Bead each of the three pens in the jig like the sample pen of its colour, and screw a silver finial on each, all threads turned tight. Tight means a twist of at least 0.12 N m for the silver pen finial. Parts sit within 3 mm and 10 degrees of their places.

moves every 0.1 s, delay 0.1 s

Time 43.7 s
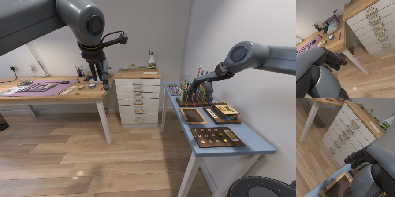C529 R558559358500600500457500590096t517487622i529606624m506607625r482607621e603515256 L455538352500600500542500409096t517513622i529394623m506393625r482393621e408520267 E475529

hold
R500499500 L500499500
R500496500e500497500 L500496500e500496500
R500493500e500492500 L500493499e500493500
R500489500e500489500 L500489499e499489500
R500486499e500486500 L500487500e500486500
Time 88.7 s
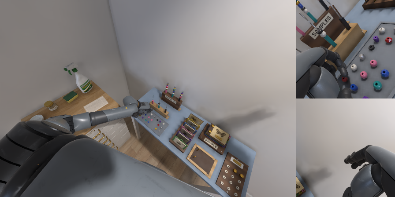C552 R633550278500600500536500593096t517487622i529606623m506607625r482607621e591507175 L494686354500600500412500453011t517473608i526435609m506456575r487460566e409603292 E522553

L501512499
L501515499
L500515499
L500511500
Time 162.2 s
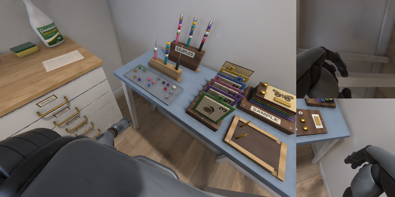C552 R675550217502596473512527596096t517487622i529606623m506607625r482607621e597515174 L455675328480574564414517452011t517473608i526435609m506456575r487459567e420603212 E522553

R500520500e500520500 L500520500e500520500
R500523500e500521500 L500523500e502522500
R500525500e499521499 L500525500e504523500
R500525500e499521499 L500525500e504523500
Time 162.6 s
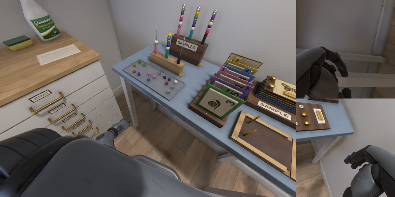C552 R675551217502596473512527596096t517487622i529606623m506607625r482607621e597515174 L455675328479574564414517452011t517473608i526435609m506456575r487459567e420604212 E522553

R500523500e500521500 L500523500e502522500
R500521500e500521500 L500521500e500521500
R500520500e500521500 L500520500e499520500
R500519500e500520500 L500520500e499520500
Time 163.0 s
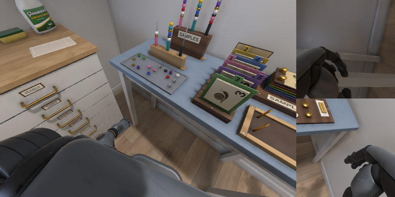C552 R675552217502596473512527596096t517487622i529606623m506607625r482607621e597515174 L455676328479574564414517452011t517473608i526435609m506456575r487459567e421604212 E522553

R500520500e500520500 L500521500e500520500
R500520500e500520500 L500520500e500520500
R500521501e500520500 L500520500e500520500
R499520500e500520500 L500520500e500520500
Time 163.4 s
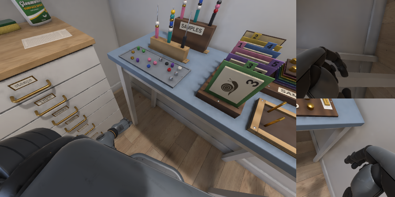C552 R675552217502596473512527596096t517487622i529606623m506607625r482607621e597515174 L455676328479574564414517452011t517473608i526435609m506456575r487459567e421604213 E522553

R499519500e500520500 L500519500e500520500
R500518500e500520500 L500519500e499520500
R500521500e500521500 L500521500e500520500
R500521500e500521500 L500521500e500520500
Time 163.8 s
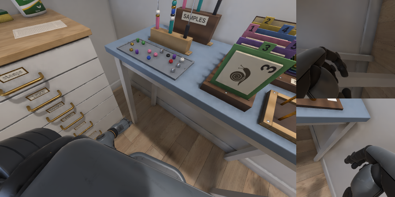C552 R675552217502596473512527596096t517487622i529606623m506607625r482607621e597515174 L455676328479574564414517452011t517473608i526435609m506456575r487459567e421604213 E522553

R500520500e500520500 L500520500e500520500
R500519500e500520501 L500520500e500520500
R500520500e500520501 L500520500e500520500
R500520500e500520500 L500520500e499520500
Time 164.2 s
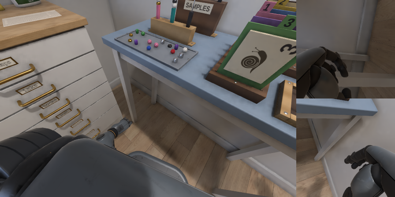C552 R675552217502596473512527596096t517487622i529606623m506607625r482607621e597515174 L455676328479574564414517452011t517473608i526435609m506456575r487459567e421604213 E522553

R500519500e500521500 L500519500e499520500
R500521500e500521500 L500521500e501521500
R500521500e500521500 L500521500e501521500
R500520500e500520500 L500520500e499520500
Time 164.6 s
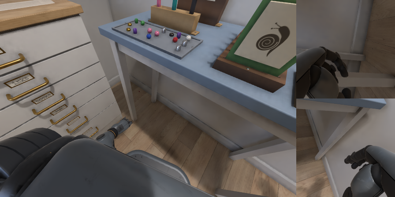C552 R675552217502596473512527596096t517487622i529606623m506607625r482607621e597515174 L455676328480574564414517452011t517473608i526435609m506456575r487459567e421604213 E522553

R500520500e500520500 L500521500e500520500
R500520500e500520500 L500521500e500520500
R500519500e500520500 L500519500e499520500
R500520500e500520500 L500519500e500520500
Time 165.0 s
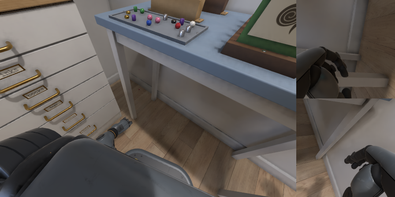C552 R675552217502596473512527596096t517487622i529606623m506607625r482607621e597515174 L455676328480574564414517452011t517473608i526435609m506456575r487459567e421604213 E522553

R500521501e500520500 L500521500e501520500
R500519501e500520500 L500520500e500520500
R499519500e500520500 L500519500e499520500
R499520499e500521500 L500520500e500520500
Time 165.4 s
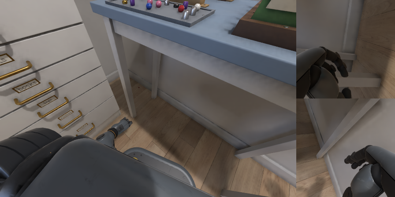C552 R675552217502596473512527596096t517487622i529606623m506607625r482607621e597515174 L455676328479574564414517452011t517473608i526435609m506456575r487459567e421604213 E522553

R500520500e500521500 L500520500e500520500
R500520500e500520501 L500520500e500520500
R500521500e500520500 L500521500e500520500
R500520500e500520500 L500520500e500520500
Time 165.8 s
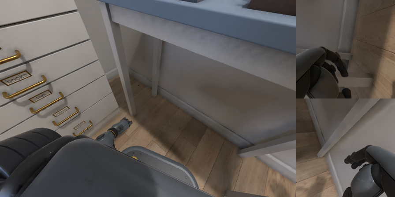C552 R675552217502596473512527596096t517487622i529606623m506607625r482607621e597515174 L455676328479574564414517452011t517473608i526435609m506456575r487459567e421604213 E522553

R500520500e500520500 L500519500e500520500
R500519500e500520501 L500520499e499520500
R500518500e501521501 L500519500e498520500
R500517500e501521501 L500517500e496519500
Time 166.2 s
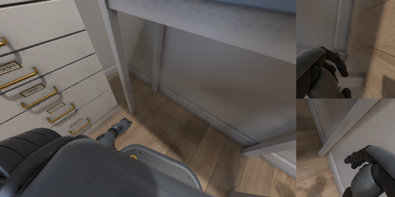C552 R675551217502596473512527596096t517487622i529606623m506607625r482607621e597515174 L455676327480574564414517452011t517473608i526435609m506456575r487459567e421604212 E522553

R500514500e501519501 L500514500e496516500
R500510500e501513501 L500511500e498512500
R500507500e500507500 L500508500e500508500
R500504500e500503500 L500504500e501504500
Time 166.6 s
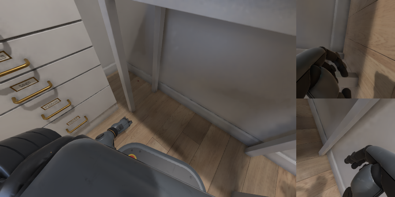C552 R675550217502596473512527596096t517487622i529606623m506607625r482607621e597515174 L455674328480574564414517452011t517473608i526435609m506456575r487459567e419603212 E522553

R500502500e500501500
hold
hold
E494500
E477500
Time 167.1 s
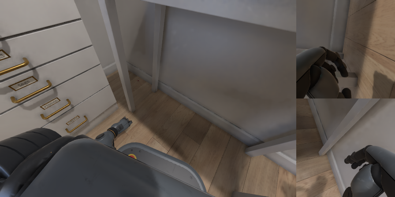C552 R675550217502596473512527596096t517487622i529606623m506607625r482607621e597515174 L455674327479574564414517452011t517473608i526435609m506456575r487459567e419603212 E522553

E450500
E420500
E392500
E368500
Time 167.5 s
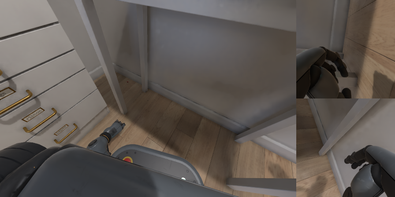C552 R674550257508596474490527596096t517487622i529606623m506607625r482607621e608515198 L435674315465574558427517434011t517473608i526435609m506456575r487459567e426603195 E509553

E349500
E338500
E334500
E338499
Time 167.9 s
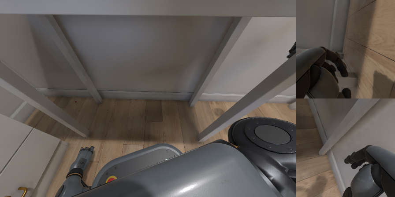C552 R623550358522596484434527570096t517487622i529606623m506607625r482607621e606515271 L398674260438574525482517403011t517473608i526435609m506456575r487459567e463603159 E472553

E350499
E368500
E393500
E423500
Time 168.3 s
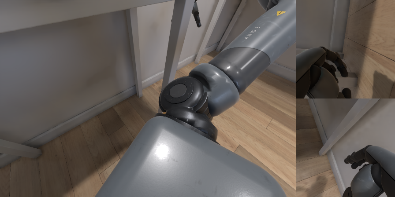C552 R523550408527596500405527517096t517487622i529606623m506607625r482607621e562515328 L401674194435574483543517411011t517473608i526435609m506456575r487459567e514603152 E435553

E455500
hold
hold
hold
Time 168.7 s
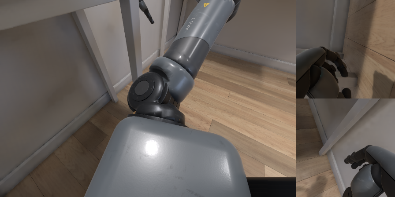C552 R487550409527596506404527497096t517487622i529606623m506607625r482607621e541515339 L411674175440574470560517422011t517473608i526435609m506456575r487459567e530603157 E423553

hold
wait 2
B500500499
B504500492
B511500478
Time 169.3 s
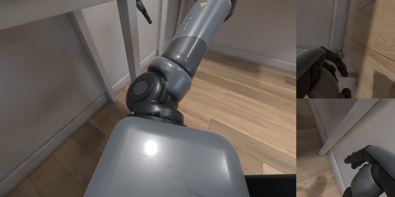C552 R486550409526596506404527496096t517487622i529606623m506607625r482607621e540515339 L411674175440574470561518423011t517473608i526435609m506456575r487459567e531603157 E423553

R500500500 B520499461
R501500500 B526499447
R502500500 B531498438
L500500501 B535498433
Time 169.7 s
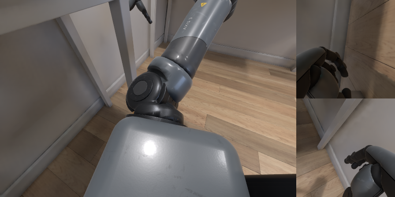C552 R486550409527596506404527496096t517487622i529606623m506607625r482607621e540515339 L411674175440574470561518423011t517473608i526435609m506456575r487459567e531603157 E423553

B537498429
B536498430
B534498433
B530498442
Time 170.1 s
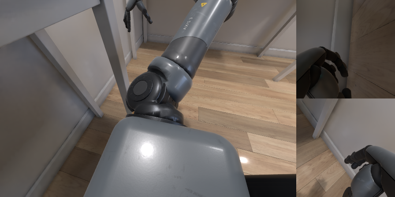C552 R486550409526596506404527496096t517487622i529606623m506607625r482607621e540515338 L411674175440574470561517423011t517473608i526435609m506456575r487459567e531603157 E423553

B524499454
R500500500 B517499468
R499500500 L500500499 B509499484
B503499491
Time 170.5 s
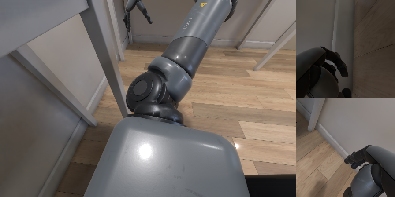C552 R486550409526596506404527496096t517487622i529606623m506607625r482607621e540515338 L411674175440574469561517423011t517473608i526435609m506456575r487459567e531603157 E423553

R499500499 B499499484
R500500500 B499499464
R502499500 B500499445
R502499500 B500500437
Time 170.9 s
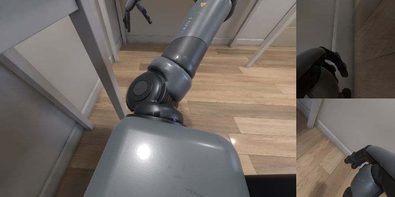C552 R486550409527596506404527496096t517487622i529606623m506607625r482607621e540515339 L411674175440574470561517422011t517473608i526435609m506456575r487459567e531603157 E423553

L500500501 B500500440
B500500449
B500500464
R499500500 L500500499 B500500483
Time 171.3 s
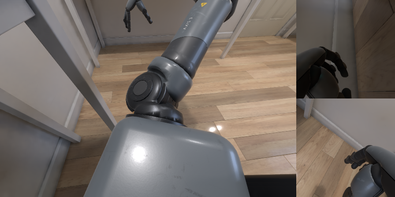C552 R486550409526596506404527496096t517487622i529606623m506607625r482607621e540515338 L411674175440574469561517423011t517473608i526435609m506456575r487459567e531603158 E423553

R497500500
R498500500500500499500
R500500500
hold
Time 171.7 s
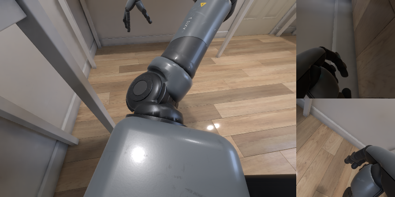C552 R486550409527596506404527496096t517487622i529606623m506607625r482607621e540515339 L411674175440574470561517423011t517473608i526435609m506456575r487459567e531603157 E423553

hold
hold
L487486495494502504500
L475472489488504507500
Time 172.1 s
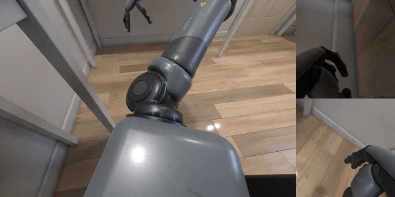C552 R486550409527596506404527496096t517487622i529606623m506607625r482607621e540515339 L409672174438571468560516421011t517473608i526435609m506456575r487459567e530603157 E423553

L471466488485505508500
L474466488485504508500
L479469486484501507500
L485475483484498506500
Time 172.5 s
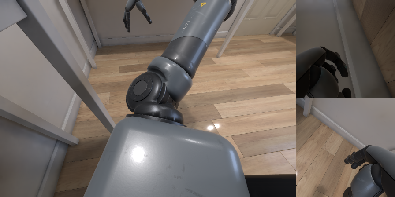C552 R486550409527596506404527496096t517487622i529606623m506607625r482607621e540515339 L398657167429555456554503416011t517473608i526435609m506456575r487459567e524603147 E423553

L494483479484495503500
L501490476484493501500
L506494475485491500500
L509496475486490499500
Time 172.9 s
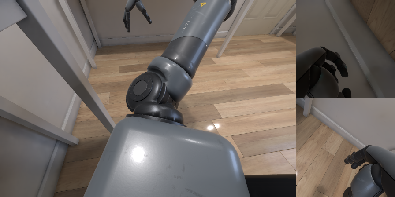C552 R486550409527596506404527496096t517487622i529606623m506607625r482607621e540515339 L397651157433541438562486423011t517473608i526435609m506456575r487459567e525602146 E423553

L510495474486489499500
L509492474486489499500
L508487474486489499500
L507484475486489500500
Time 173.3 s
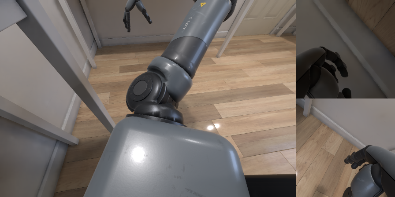C552 R486550409527596506404527496096t517487622i529606623m506607625r482607621e540515339 L402647145445527421573470438011t517473608i526435609m506456575r487459567e527602148 E423553

L507481475486489501500e501501503
L507479475485489502500
L506476476486489502500
L507474477487489502500
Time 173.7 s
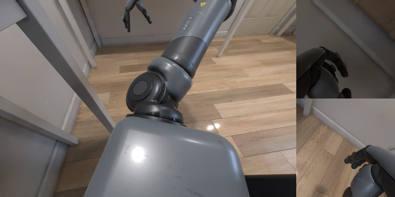C552 R486550409527596506404527496096t517487622i529606623m506607625r482607621e540515339 L405637133458508409582460459011t517473608i526435609m506456575r487459567e527602150 E423553

L509473478487488502500
L510473479487488502500
L512472480487487503500
L514472482488487503500
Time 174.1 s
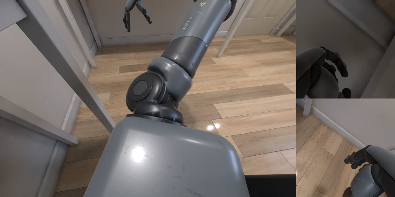C552 R486550409527596506404527496096t517487622i529606623m506607625r482607621e540515339 L410625124475489404589457482011t517473608i526435609m506456575r487459567e527604153 E423553

L517473484488487502500
L519474485489486502500
L520473486489486503500
L520472486489486503500
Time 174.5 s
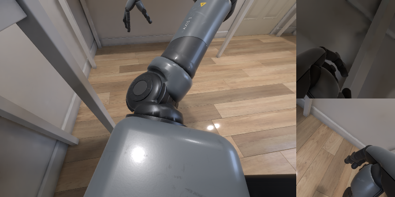C552 R486550409527596506404527496096t517487622i529606623m506607625r482607621e540515339 L419612117496472404591460507011t517473608i526435609m506456575r487459567e528605156 E423553

L520472487490485503500
L518473488491486503500
L511483493494492502500
hold
